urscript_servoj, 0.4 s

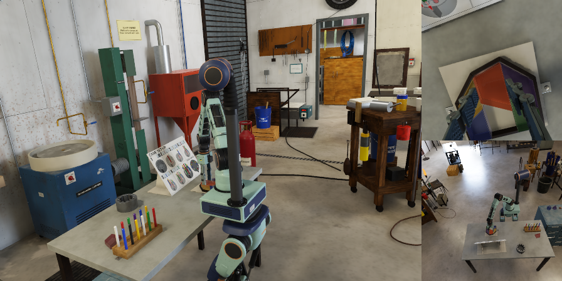R joints 46 39 4 108 -4 33 -40, 376 -327 50, 1 -1 -100, 0 -100 1, 55. Torso joints 391. Base. Camera -668 1241 850, 51 -81 -28, -86 -51 -8
servoj([0.8085, 0.6811, 0.0631, 1.8821, -0.0724, 0.5719, -0.6975])
rq_move(153)
set_torso([0.391])
set_base([0.000, 0.000, 0.0000])

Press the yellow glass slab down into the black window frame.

rq_move(125)
